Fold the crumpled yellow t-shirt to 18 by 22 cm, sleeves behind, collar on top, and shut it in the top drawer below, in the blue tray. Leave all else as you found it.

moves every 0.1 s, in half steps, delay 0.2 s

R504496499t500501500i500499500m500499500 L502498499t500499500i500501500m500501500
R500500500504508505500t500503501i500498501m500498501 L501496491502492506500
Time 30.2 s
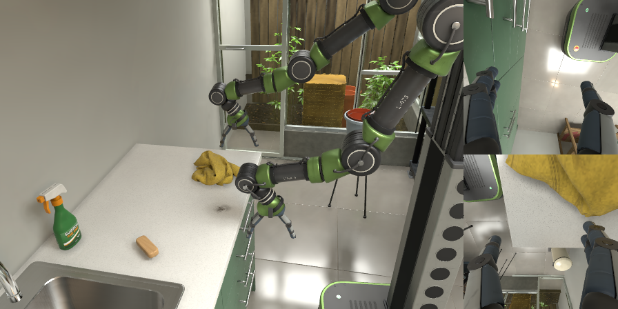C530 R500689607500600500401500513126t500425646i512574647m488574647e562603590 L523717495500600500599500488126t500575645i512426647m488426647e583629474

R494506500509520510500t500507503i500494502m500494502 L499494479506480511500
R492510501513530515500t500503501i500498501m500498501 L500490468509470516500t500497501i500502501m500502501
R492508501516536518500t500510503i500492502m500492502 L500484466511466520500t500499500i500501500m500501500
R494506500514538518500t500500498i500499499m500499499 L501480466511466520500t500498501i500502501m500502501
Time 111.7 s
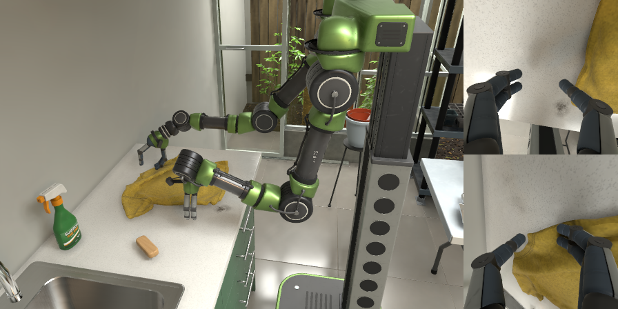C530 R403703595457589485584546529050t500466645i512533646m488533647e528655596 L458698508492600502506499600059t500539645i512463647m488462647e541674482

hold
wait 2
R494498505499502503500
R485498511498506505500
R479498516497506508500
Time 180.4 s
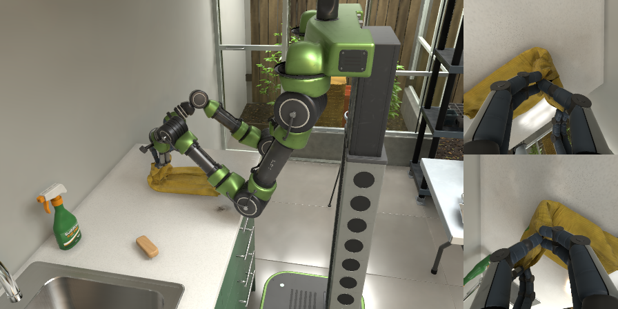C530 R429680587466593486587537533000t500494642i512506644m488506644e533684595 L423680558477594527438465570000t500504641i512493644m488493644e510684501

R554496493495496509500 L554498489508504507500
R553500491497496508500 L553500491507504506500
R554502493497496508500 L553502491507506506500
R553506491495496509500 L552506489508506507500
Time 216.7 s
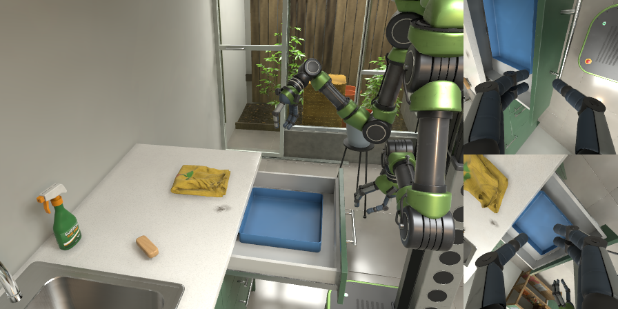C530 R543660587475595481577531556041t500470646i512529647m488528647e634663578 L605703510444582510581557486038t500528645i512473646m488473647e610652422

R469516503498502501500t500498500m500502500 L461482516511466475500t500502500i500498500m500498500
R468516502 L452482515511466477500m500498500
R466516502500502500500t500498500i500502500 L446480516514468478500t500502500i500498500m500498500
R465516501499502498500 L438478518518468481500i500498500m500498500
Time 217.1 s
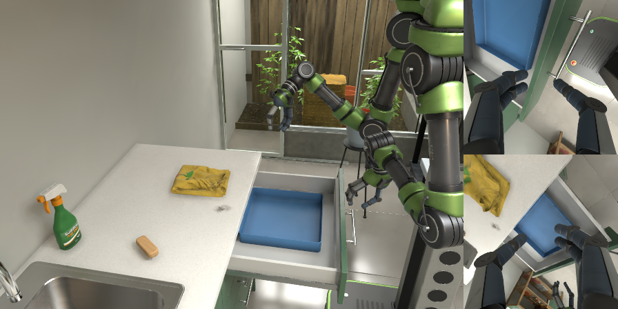C530 R537663588476595481578531555044t500469646i512530647m488530647e630663579 L599701513457590503590543504041t500530645i512471646m488472647e624654426

R465516501499504498500t500498500i500502500m500502500 L431478518519466485500t500503500i500497500m500498500
R464518499 L424478517520464486500t500502500m500498500
R465518501t500498500i500502500m500502500 L419478515519464489500t500503500i500497500m500497500
R464518499500502500500 L414478513520464491500i500498500m500498500
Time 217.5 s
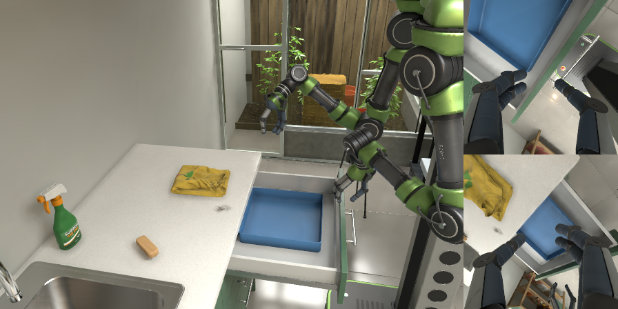C530 R531666588476595480579531554047t500467646i512532647m488531647e627662580 L589698516468595505592529526045t500532645i512469646m488469647e635657437

R464518499t500498500i500502500m500502500 L409478513521462493500t500502500i500498500m500497500
R463518497499502498500 L404478511521462493500m500498500
R463520497501502497500t500498500i500502500m500503500 L403480509520460495500t500502500i500497500m500497500
R463520497 L401482506518460496500t500502500i500498500m500498500
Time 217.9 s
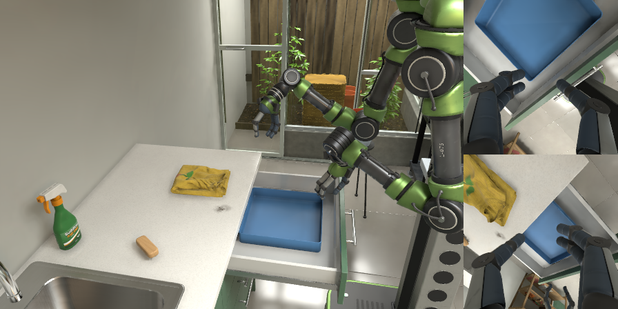C530 R524670589476595481579530553051t500465646i512533647m488533647e623661581 L574694519474596510585518549050t500534645i512467646m488467647e636660449

R463520497502504499500t500498500i500503500 L401484506516460497500t500503500i500497500m500497500
R465520496i500502500 L401486504514460498500m500498500
R463518495t500498500i500503500m500502500 L402488503513458499500t500503500i500497500m500497500
R465518496502502499500i500502500 L403490500513458499500m500498500
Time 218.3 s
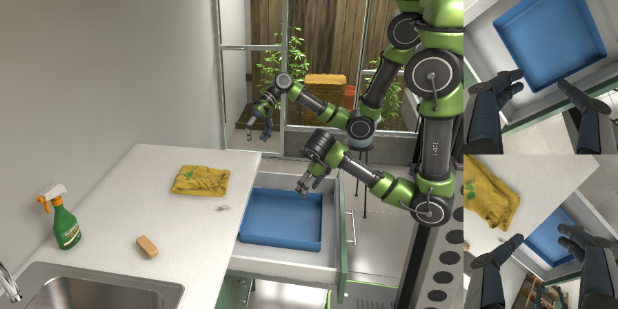C530 R517674588478596481581529552055t500464646i512535647m488535647e619660582 L556691521474595515571509570055t500536645i512465646m488465647e629662459

R465520496t500498500i500502500m500503500 L406492501512458497500t500502500i500497500m500498500
R467518495502502499500 L410494500511460495500i500498500
R468518493502502499500t500498500i500502500 L412496501509460496500t500502500i500498500m500498500
R470518492 L413498503508458494500t500502500m500498500
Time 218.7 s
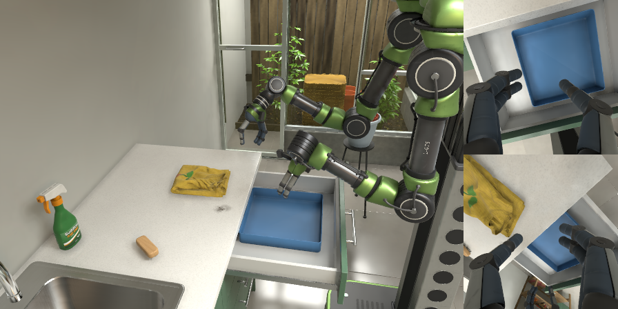C530 R510677588478596482581528551058t500462646i512537647m488537647e614659583 L539689522472595515551501586060t500539645i512462646m488462646e620664465

R468518493502502499500t500498500i500502500m500502500 L414498504508458494500t500503500i500498500m500497500
R471518494 L416500503509458491500i500498500
R471518494502502499500t500498500i500502500m500502500 L418502504509458491500t500503500i500497500m500497500
R472518493502502499500 L420502508508458490500t500502500
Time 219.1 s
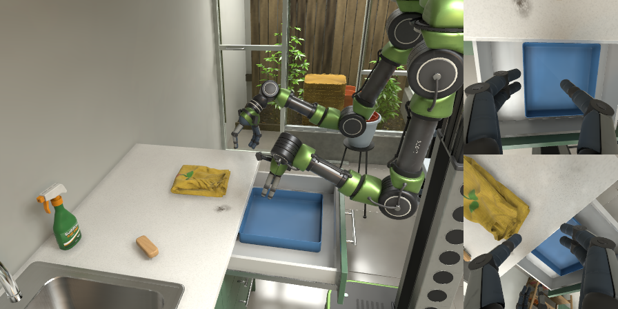C530 R504681587479596483582527550062t500460646i512539647m488539647e610657583 L523689523473595513528495596064t500541645i512460646m488460646e610663469

R473518490504502498500t500498500i500502500m500502500 L422504512508460490500t500502500i500497500m500498500
R473516490 L423504515508460490500m500498500
R473516490t500498500i500502500m500502500 L424506517508460490500t500502500i500498500m500498500
R474516492502500499500 L424506522508460488500m500498500
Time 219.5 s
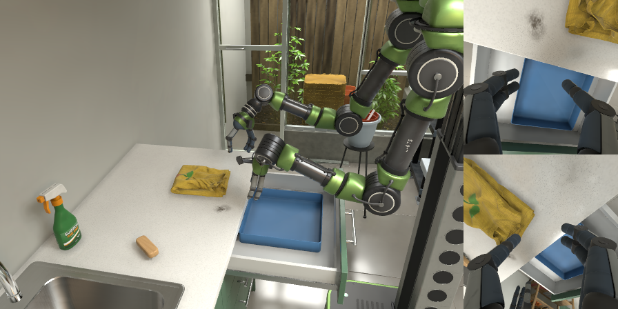C530 R499685586480597485583525550065t500458646i512541647m488540647e607656583 L509690524476596512503489599069t500544645i512458646m488458646e600662472

R476516491504500498500t500498500i500502500m500502500 L424506526508460488500t500503500i500498500m500497500
R474516492504502498500i500502500 L425506532509460487500i500498500m500498500
R475518489t500498500i500502500m500503500 L425506539510460489500t500503500i500497500m500497500
R475518489504502498500i500502500 L430504543510462489500m500498500
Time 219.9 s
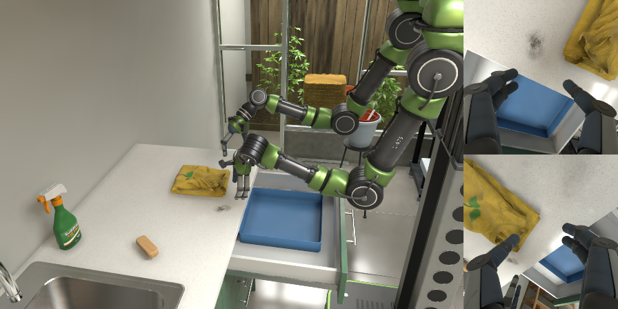C530 R494688584481597486583524550069t500456646i512542647m488542647e603654583 L495691528482598511478485596073t500545645i512456646m488456646e589659476

R477516489t500498500i500502500 L435504550511464491500t500502500i500497500m500498500
R480516489504500498500 L443502553512466492500
R481512491 L453502550510470493500m500499500
R488508492 L470500536507480497500
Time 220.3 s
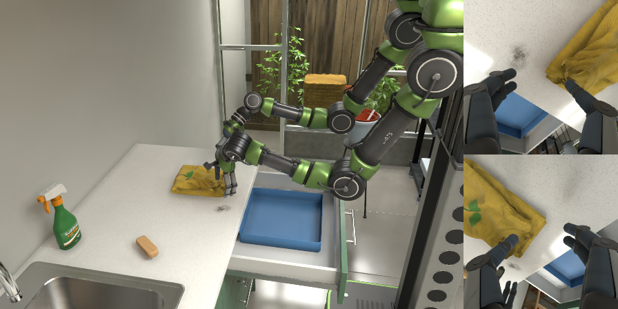C530 R489691583482598488584522549073t500455646i512544647m488545647e599652582 L482693536487598513455482587078t500548645i512453646m488453647e578654482

hold
L497498503503496501500
hold
hold
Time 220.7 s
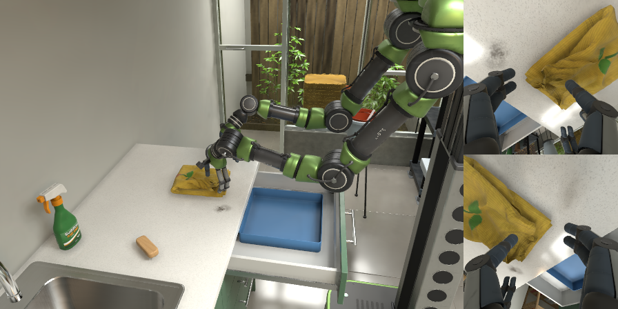C530 R486693582482598489584521550074t500454646i512545647m488545647e596651582 L475693543488598516443480579079t500549645i512452646m488453647e572650486

hold
hold
R497514499502500499500 L500512500497500499500
R495528498503500497500t500501500 L500528500497500497500
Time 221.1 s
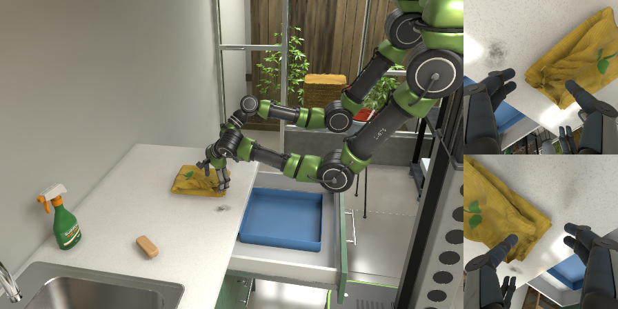C530 R487693582482598489584521550074t500454646i512545647m488545647e597651582 L475693543488598517442479579079t500549645i512452646m488453647e572650486

R493538494505500496500t500504500i500497500m500497500 L500538500496500495500
R493540494505500496500t500501500i500500499m500500499 L499540498496500495500
R496534495i500499500m500499500 L499532498
R499524498 L500522500
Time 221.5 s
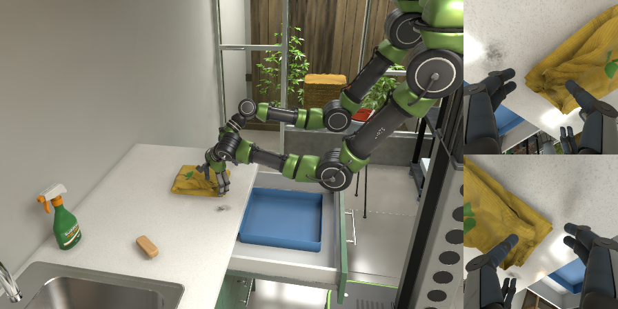C530 R485698581484598491585518550071t500456646i512544647m488544647e595650582 L475698543490598514442482579079t500549645i512452646m488453647e571650486

R502516499 L502516499
R502514499 L503514501
R502516499 L502516499
R502514499 L502514499
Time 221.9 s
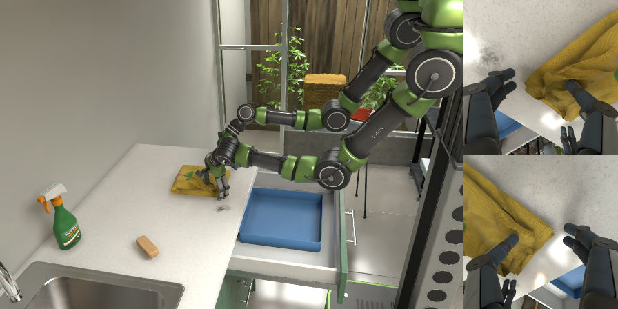C530 R485703581485599492585517550072t500455646i512544647m488544647e594650581 L475703543490599513441483579079t500549645i512452646m488453647e570649487

R502510499 L502510499
hold
hold
R501502497t500502500i500498500m500499500 L501500502t500498500i500502500m500502500
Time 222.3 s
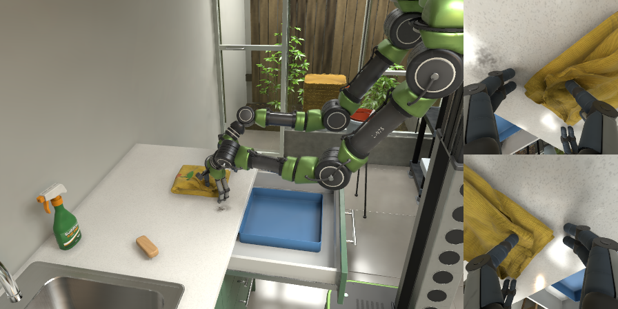C530 R485705581485599492585517550072t500455646i512544647m488544647e594650581 L475705543490599514441483579080t500549645i512452646m488453646e570649487

R498502496t500504500i500497500m500497500 L499502503t500495500i500504500m500503500
R497504497t500515498i500489499m500489499 Lt500485499i500511500m500511500
R496504495501500497500t500521496i500484498m500483498 L499502503498500501500t500478498i500517499m500517499
R496504495t500529493i500477496m500476496 L498502505497500499500t500471494i500524497m500525497
R496500495i500481496m500480496 L498502505i500520497m500520497
